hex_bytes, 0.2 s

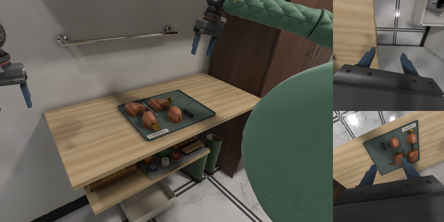R 156 230 855, -18 98 -6, -87 -19 -46, 70. L -447 325 530, 0 100 0, -91 0 -42, 70. Base. Camera 546, 2 52 85, 100 -4 0

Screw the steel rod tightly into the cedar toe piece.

7F68C174E50874E6DFB1775959289B7FE8077C5BA7800800800
